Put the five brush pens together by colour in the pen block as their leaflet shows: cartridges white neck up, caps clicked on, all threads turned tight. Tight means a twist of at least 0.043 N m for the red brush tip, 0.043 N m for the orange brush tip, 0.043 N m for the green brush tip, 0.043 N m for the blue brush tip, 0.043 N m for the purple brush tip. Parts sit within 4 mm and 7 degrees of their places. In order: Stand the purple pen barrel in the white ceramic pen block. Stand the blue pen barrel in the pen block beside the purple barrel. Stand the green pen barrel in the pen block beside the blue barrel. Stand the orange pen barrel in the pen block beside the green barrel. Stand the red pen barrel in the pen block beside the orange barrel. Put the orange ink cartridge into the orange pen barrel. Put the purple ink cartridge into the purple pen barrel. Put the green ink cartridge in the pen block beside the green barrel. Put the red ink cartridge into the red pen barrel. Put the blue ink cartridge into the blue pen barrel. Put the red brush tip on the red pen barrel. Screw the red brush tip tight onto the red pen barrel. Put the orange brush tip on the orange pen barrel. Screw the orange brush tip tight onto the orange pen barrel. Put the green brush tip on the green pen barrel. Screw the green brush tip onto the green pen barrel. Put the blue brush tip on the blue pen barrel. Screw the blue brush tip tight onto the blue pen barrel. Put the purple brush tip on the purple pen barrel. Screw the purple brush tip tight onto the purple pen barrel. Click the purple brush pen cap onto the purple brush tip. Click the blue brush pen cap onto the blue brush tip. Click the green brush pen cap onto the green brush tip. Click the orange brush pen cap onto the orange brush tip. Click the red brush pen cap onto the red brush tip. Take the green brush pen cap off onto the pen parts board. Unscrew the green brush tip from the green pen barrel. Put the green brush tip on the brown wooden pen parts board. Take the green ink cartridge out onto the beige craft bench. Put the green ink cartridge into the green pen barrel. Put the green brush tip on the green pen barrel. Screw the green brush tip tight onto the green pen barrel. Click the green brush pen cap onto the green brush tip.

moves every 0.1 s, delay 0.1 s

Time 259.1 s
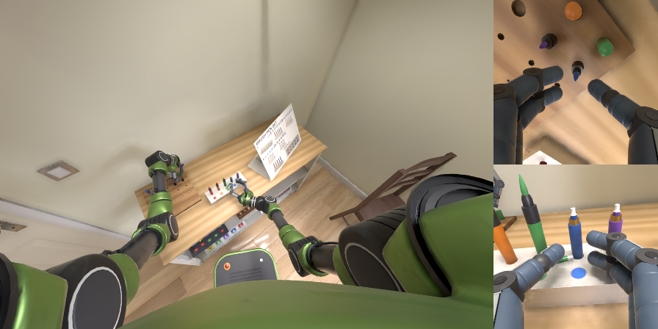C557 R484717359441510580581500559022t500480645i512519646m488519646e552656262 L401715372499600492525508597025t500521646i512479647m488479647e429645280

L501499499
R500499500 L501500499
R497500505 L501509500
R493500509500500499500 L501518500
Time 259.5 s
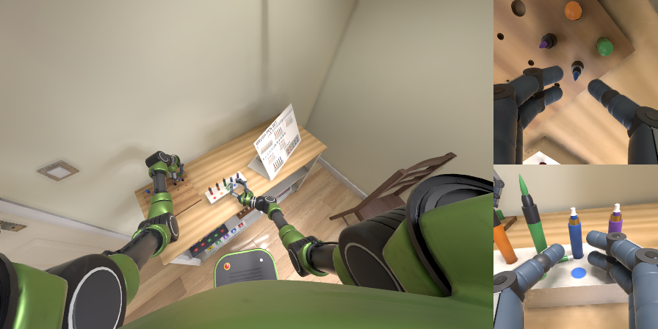C557 R484717359441510580581500559022t500480645i512519646m488519646e552656262 L401715372498600493524508597025t500521646i512479647m488479647e429645280

R491500512 L501523500
R491501512 L501524500
R492501510 L501520499
R494501507t500504500i500496500m500497500 L501514498501500501500t500495500i500504500m500505500
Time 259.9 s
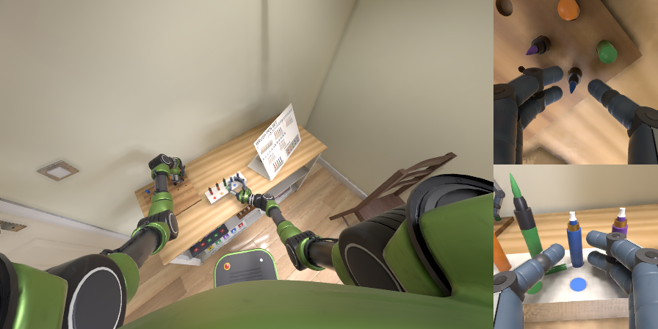C557 R481718363442510581581499559022t500480645i512519646m488519646e550655267 L402723373498600492524508597025t500521646i512479647m488479647e428644282

Rt500505500m500496500 L501506499i500505500m500506500
Rt500505500i500495500 Lt500495500i500505500m500506500
Rt500505500i500495500m500496500 Lt500495500i500505500m500506500
Rt500505500i500495500m500496500 Lt500495500i500505500m500506500
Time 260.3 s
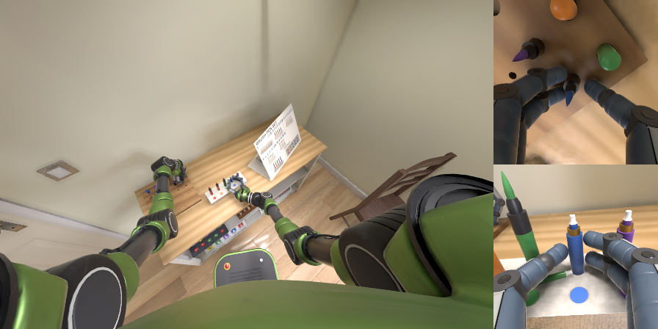C557 R480718365441510580581499559015t500484645i512516646m488516646e549655270 L402726373497600493524507597016t500517646i512483647m488484647e428643282

Rt500500499i500501500m500496500 L500501498t500495500i500505500m500506500
Rt500506497i500496498m500497499 Lt500501500i500505500m500506500
Rt500516493i500488495m500490496 Lt500499500i500501500m500502499
Rt500524488i500481492m500483492 Lt500494497i500504498m500505497
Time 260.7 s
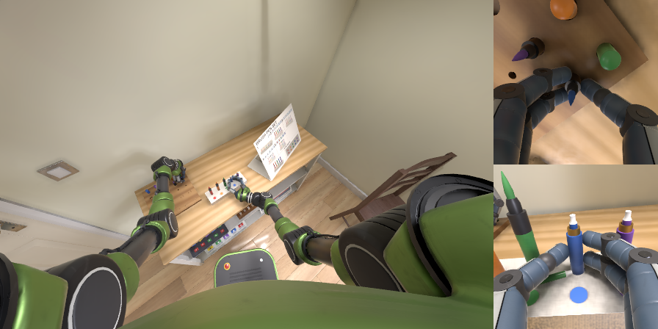C557 R480718365441510580581499559012t500485646i512515647m488514647e548655270 L402726373497600494524507597008t500513646i512487647m488489648e428643282

Rt500525487i500480491m500481491 Lt500488495i500507497m500508496
Ri500479491 L500499499t500486494i500509496m500509496
Rt500523488 L500492499t500488495
L501482499t500490496i500510496
